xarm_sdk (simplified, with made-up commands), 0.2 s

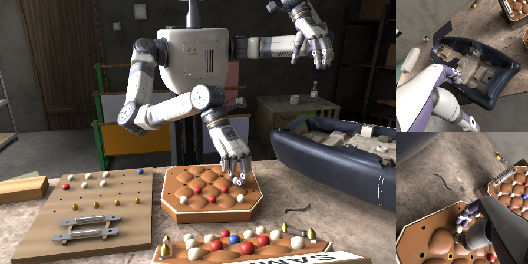R 693 -147 57, 0 0 -100, 99 17 0, 17, tips 15 30 125, 24 62 126, 6 63 125, -10 42 59, -22 40 54. L 541 189 311, 0 0 -100, -100 0 0, 96, tips 15 12 123, 21 -106 124, 4 -106 125, -13 -107 122, -28 -104 102. Base. Camera 1253 -477 436, -86 35 -36, 38 92 -2
right.set_servo_cartesian([693.0, -147.4, 57.2, -180.0, -0.1, 99.8])
right.set_gripper_position(153)
right.move_thumb(15.3, 29.9, 124.8)
right.move_index(23.8, 61.7, 126.2)
right.move_middle(6.5, 62.7, 125.2)
right.move_ring(-10.5, 41.6, 59.3)
right.move_little(-21.9, 40.3, 53.6)
left.set_servo_cartesian([540.9, 188.5, 310.5, 180.0, 0.0, -90.0])
left.set_gripper_position(850)
left.move_thumb(15.1, 12.0, 123.1)
left.move_index(21.1, -105.7, 124.2)
left.move_middle(4.0, -106.2, 125.3)
left.move_ring(-12.5, -106.9, 121.5)
left.move_little(-28.1, -104.4, 102.2)
base.move(0.0, 0.0, 0.0)

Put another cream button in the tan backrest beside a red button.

right.set_servo_cartesian([690.1, -149.5, 72.4, -180.0, -0.1, 99.8])
right.set_gripper_position(263)
right.move_thumb(15.4, 24.1, 124.8)
right.move_index(23.5, 69.4, 125.2)
right.move_middle(6.5, 69.4, 125.3)
right.move_ring(-10.0, 39.6, 62.5)
right.move_little(-20.9, 38.8, 56.7)
left.set_servo_cartesian([541.1, 188.6, 310.4, 179.9, 0.0, -90.0])
